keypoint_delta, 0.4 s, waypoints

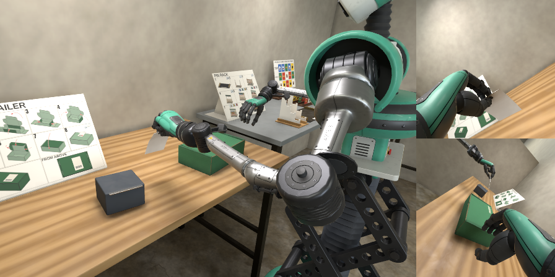R 223 393 1255, -28 92 -26, -67 -38 -64, 41, tips 15 18 125, 21 73 125, 4 75 125, -13 76 122, -28 78 109. L -128 319 849, -50 68 54, 46 74 -50, 0, tips 16 -44 123, 24 -52 125, 6 -53 124, -10 -43 56, -22 -41 51. Base. Camera 1308, 2 36 93, 100 -6 0

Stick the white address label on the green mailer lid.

R414483463526500524538528544t500509500i500493500m500492500r500491500l500492500 L560500580500500500500500500t505466479i494520489m499517489r500500500l501500501 B500500500
